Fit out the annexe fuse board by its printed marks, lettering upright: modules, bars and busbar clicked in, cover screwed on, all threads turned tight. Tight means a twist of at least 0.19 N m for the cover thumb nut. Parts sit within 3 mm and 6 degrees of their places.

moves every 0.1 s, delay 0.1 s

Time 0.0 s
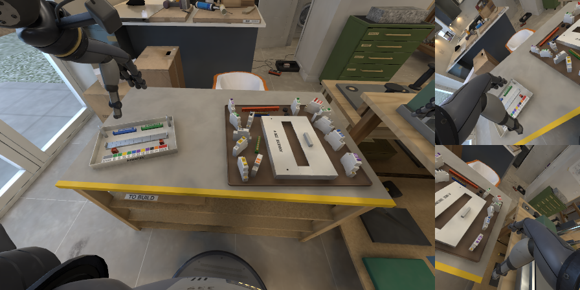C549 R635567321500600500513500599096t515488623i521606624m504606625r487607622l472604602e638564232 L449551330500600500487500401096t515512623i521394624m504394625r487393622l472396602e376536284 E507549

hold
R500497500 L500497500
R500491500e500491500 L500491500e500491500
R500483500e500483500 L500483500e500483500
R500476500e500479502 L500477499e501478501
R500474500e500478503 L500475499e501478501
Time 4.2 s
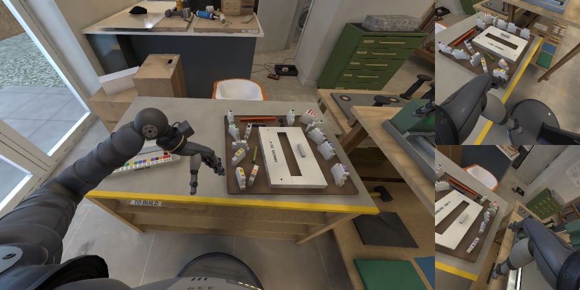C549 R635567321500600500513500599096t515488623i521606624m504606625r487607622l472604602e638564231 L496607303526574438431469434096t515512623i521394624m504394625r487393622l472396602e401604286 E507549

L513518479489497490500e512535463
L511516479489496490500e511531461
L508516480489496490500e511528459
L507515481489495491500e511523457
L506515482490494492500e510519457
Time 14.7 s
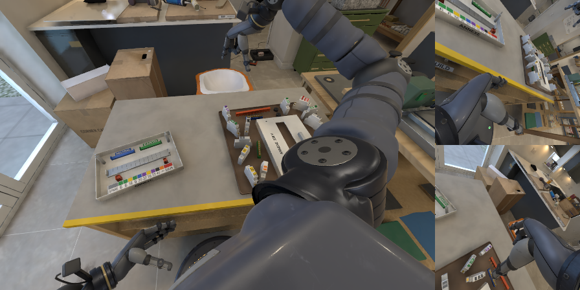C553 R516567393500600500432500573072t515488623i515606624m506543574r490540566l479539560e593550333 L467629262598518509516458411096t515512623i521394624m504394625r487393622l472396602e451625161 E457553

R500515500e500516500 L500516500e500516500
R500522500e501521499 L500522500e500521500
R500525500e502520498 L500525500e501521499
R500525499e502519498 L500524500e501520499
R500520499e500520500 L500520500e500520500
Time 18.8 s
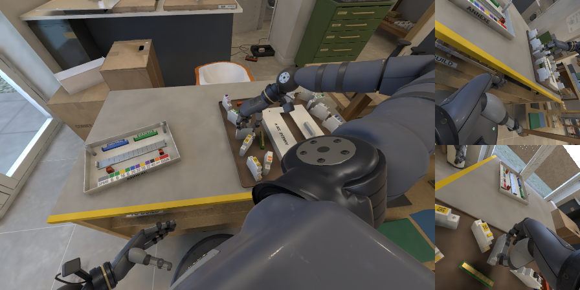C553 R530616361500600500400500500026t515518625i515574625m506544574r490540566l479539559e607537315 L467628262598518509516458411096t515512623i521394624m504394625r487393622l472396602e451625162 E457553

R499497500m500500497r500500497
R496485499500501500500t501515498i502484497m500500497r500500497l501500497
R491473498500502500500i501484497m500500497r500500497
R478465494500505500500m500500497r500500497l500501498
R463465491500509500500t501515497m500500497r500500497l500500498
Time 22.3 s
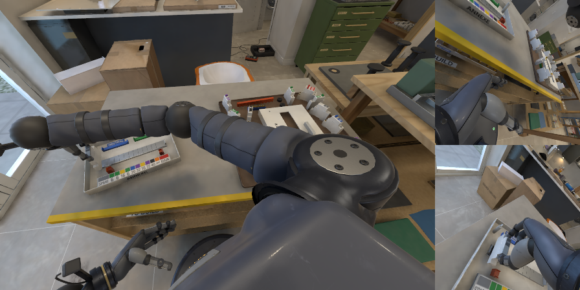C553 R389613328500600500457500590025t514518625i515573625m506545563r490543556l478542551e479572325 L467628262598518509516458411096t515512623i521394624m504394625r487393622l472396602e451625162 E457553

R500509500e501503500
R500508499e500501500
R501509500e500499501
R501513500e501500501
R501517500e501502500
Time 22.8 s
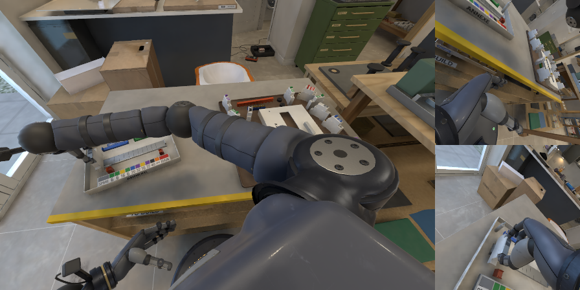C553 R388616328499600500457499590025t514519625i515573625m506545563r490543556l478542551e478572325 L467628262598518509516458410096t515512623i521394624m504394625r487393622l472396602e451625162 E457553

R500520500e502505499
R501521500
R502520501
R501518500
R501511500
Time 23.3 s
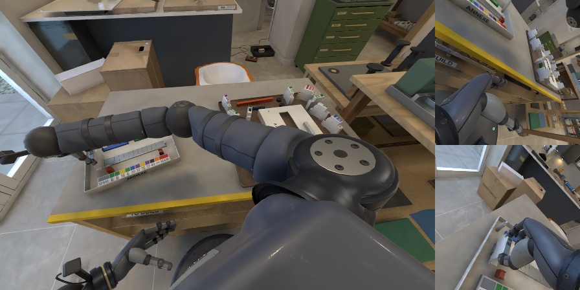C553 R388618329498600501457498590026t514518625i514572625m506545563r490543556l478542551e478572326 L466629263598518509516459410096t515512623i521394624m504394625r487393622l472396602e450625162 E457553

R501504500t502512498i502489498
R501501500t500504500i500496500
R501500500t500499500i500501500
Rt500498500i500502500
R500500500t500497500i500503500
Rt500496500i500504500
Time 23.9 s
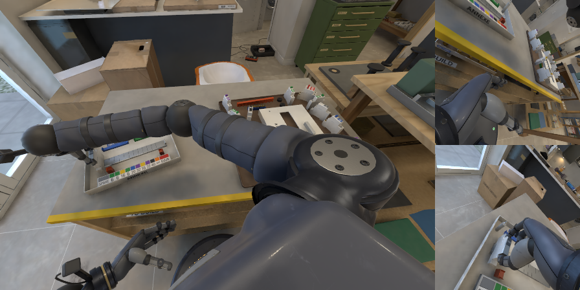C553 R389618328499600500457500590029t514516625i514575625m506545563r490543556l478542551e479571325 L467628262598518509516458410096t515512623i521394624m504394625r487393622l472396602e451625162 E457553

Rt500494500i500509500m500499505r500498504l500499501
Rm500498507l500498505
Rt501498500i501504500m500499507r500498507l500499504
R501498500m500500506
R501486500r500500504l500500502
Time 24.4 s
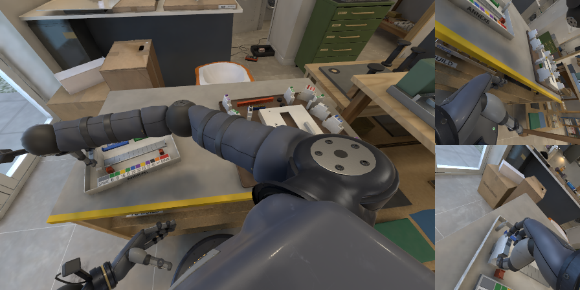C553 R389618328499600500457500590038t514510625i515583625m506543570r490540562l478540555e479571325 L467628262598518509516458411096t515512623i521394624m504394625r487393622l472396602e451625162 E457553

R504474502m500501503r500500502
R519471506r500500502
R537476511500499500500m500500501l501500502e530494530
R552486515e543499536
R560494518500498500500r500500501e553504536
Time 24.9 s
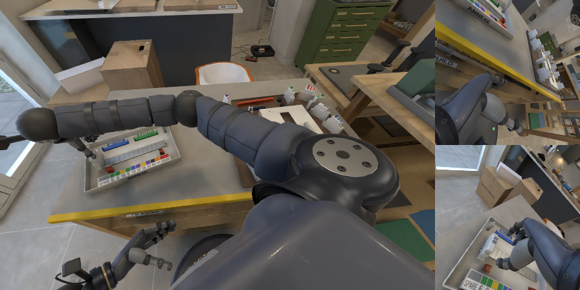C553 R400605331499600500456500590038t515510625i515583625m506544574r490540565l478540558e491568337 L467628262598518509516458410096t515512623i521394624m504394625r487393622l472396602e451625162 E457553

R563498518l500499501e557505532
R564498518499498499500e559503527
R563498518e561501522
R563498518500498499500e564499517
R563498517500498499500e567497512
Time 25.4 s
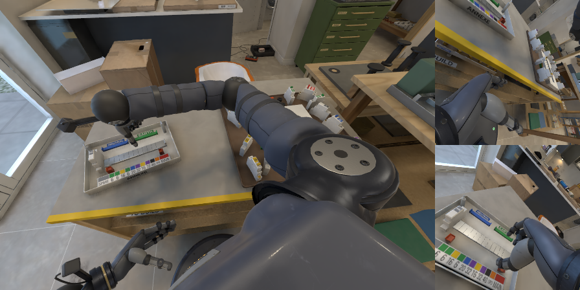C553 R434603341499600500454499589038t515510625i515583625m506543574r490540566l478539559e524569351 L467628262598518509516458411096t515512623i521394624m504394625r487393622l472396602e451625162 E457553

R563497517499498499500e568494506
R563497518e571491500
R563498518500498499500e573488493
R562498518e574484486
R562497517500498500500e575479477
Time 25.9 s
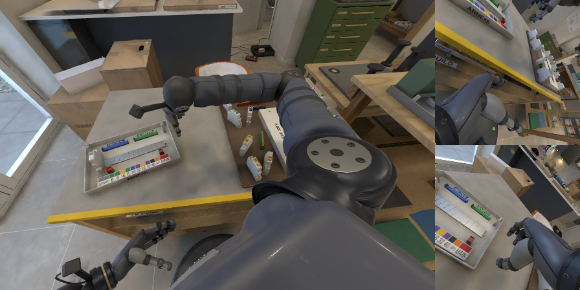C553 R469602350499600500450500587038t515510625i515583625m506543574r490540566l478539559e563563349 L467629262598518509516458411096t515512623i521394624m504394625r487393622l472396602e451625161 E457553

R562497517
R562498518500498499500
R562498518500498499500
R563498518499498500500e556466448
R563497517499498500500
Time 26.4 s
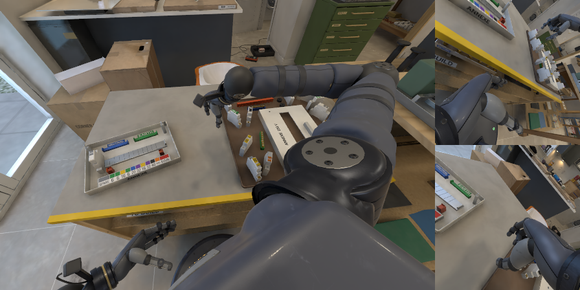C553 R499602359500600500448500585038t515510625i515583625m506543574r490540566l478539559e594551332 L467629262598518509516458411096t515512623i521394624m504394625r487393622l472396602e451625161 E457553

R562497518
R562499518500499499500
R562500518500498499500
R562500518500498500500e514483460
R562499518500498500500e511491466
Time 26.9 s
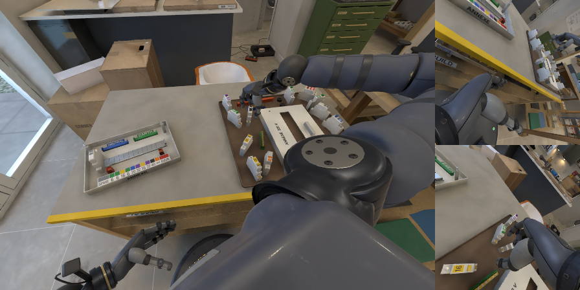C553 R537600370500600499445500583038t515510625i515583625m506543574r490540566l478539559e613532300 L467628262598518509516458410096t515512623i521394624m504394625r487393622l472396602e451625162 E457553

R562499518e508496473
R562500518500498499500e507505480
R562501518500497499500e507513485
R562501518e505517492
R562501518500498500500
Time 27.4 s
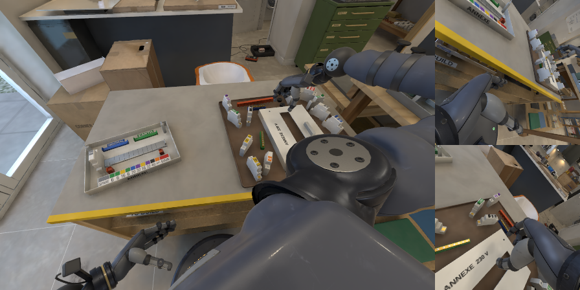C553 R572600380500600500442500582038t515510625i515583625m506543574r490540566l478539559e617536289 L467629262598518509516458411096t515512623i521394624m504394625r487393622l472396602e451625162 E457553

R562502517500498499500
R561502517500498499500
R560502518500498499500
R557502517500498499500
R550503514500498499500
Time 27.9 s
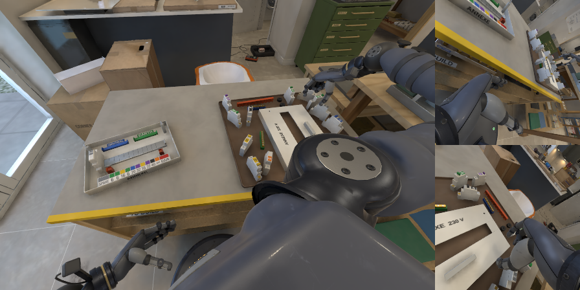C553 R606601389499600500439500579038t515510625i515583625m506543574r490540566l478539559e617545295 L467628262598518509516458411096t515512623i521394624m504394625r487393622l472396602e451625162 E457553

R539506511
R528509508
R515506504
R505502501
hold
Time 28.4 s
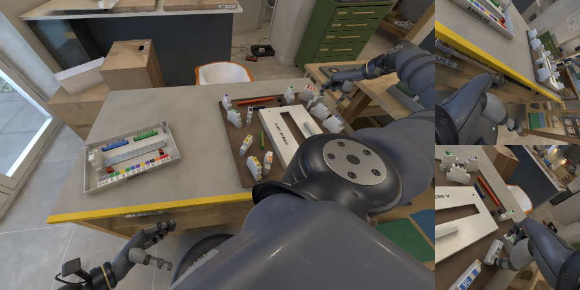C553 R621604393500600500438500579038t515510625i515583625m506543574r490540566l478539559e614549302 L467628262598518509516458411096t515512623i521394624m504394625r487393622l472396602e451625161 E457553

hold
hold
R500510502500499500500
R499519504
R499522504
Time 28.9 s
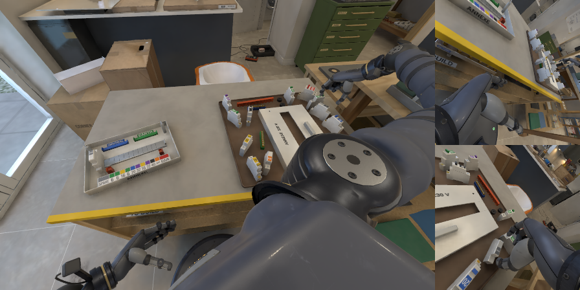C553 R622606394500600500438500578038t515510625i515583625m506543574r490540566l478539559e614549303 L467628262598518509516458410096t515512623i521394624m504394625r487393622l472396602e451625162 E457553

R499521501t500502499i500496500
R500517500t500503499i500495500
R500512500t500504500i500495500
R500506500t500504500i500495500
Rt500504500i500495500
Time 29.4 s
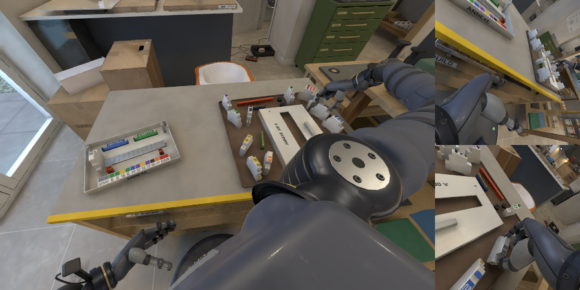C553 R621616395500600500438500578032t515514624i515578625m506543574r490540566l478539559e613553306 L467628262598518509516458411096t515512623i521394624m504394625r487393622l472396602e451625162 E457553

Rt500504500i500495500
Rt500504500i500495500
Rt500501500i500499500
Rt500506499i500494499m500500499r500500499
Rt501511498i501489498m500500497r500500497l501500497
Rt501514498i502486497
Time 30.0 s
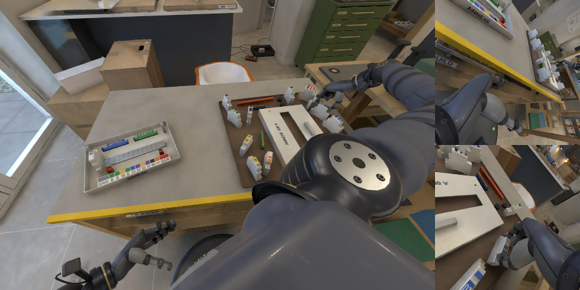C553 R621616395500600500438500578026t515518624i515574625m506543573r490540565l479539559e613553306 L467628262598518509516458411096t515512623i521394624m504394625r487393622l472396602e451625162 E457553

R500497500m500500497r500500497
R500486500t501514498i502485497m500500497r500500497l501501497
R500473499i501485497m500500497r500500497
R500462499t501515498m500500497r500500497
R500456500i501486497m500500497r500500497l500500498
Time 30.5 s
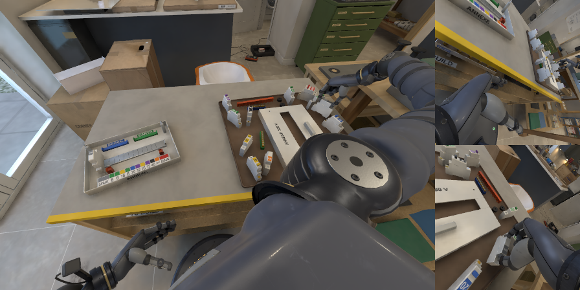C553 R621606395500600500438500578025t515518624i515573625m506544568r490540560l479540554e613549304 L467628262598518509516458411096t515512623i521394624m504394625r487393622l472396602e451625162 E457553

R500459500
R499468500m500500497r500501497l500501498
R499482500
R500494500
Rm500501498r499501499l499501499
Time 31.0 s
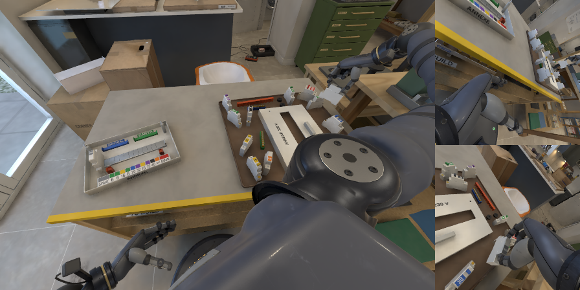C553 R621592394500600500438500578025t515518624i515573625m506544564r491541557l479541552e614546304 L467628262598518509516458411096t515512623i521394624m504394625r487393622l472396602e451625162 E457553

hold
B500500501
Rr500502499 B500500509
B500500523
R498500501 B500500539
B500500552
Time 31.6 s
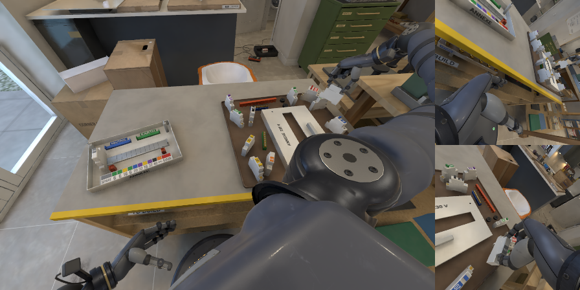C553 R621592395500600500438500578025t515518624i515573625m506545563r490543556l478542551e612546306 L467628262598518509516458411096t515512623i521394624m504394625r487393622l472396602e451625161 E457553

R498499501500499500500 L499500499 B500500562
R499499500 B500500567
R499499500 B500500569
B500500567
R500500500 B500500562
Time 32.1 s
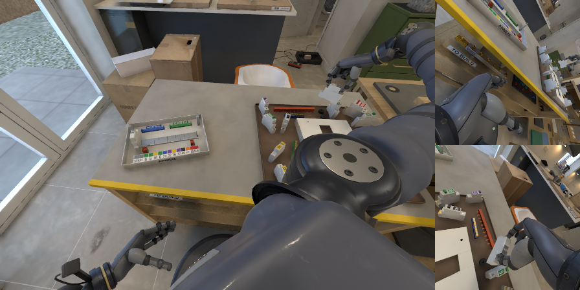C553 R621592395500600500437500577025t515518624i515573625m506545563r490543556l478542551e613546304 L467628262598518509516458411096t515512623i521394624m504394625r487393622l472396602e451625161 E457553

B500500552
R501500499 B499500539
B499500524
R502499498
R502499498 L501500501
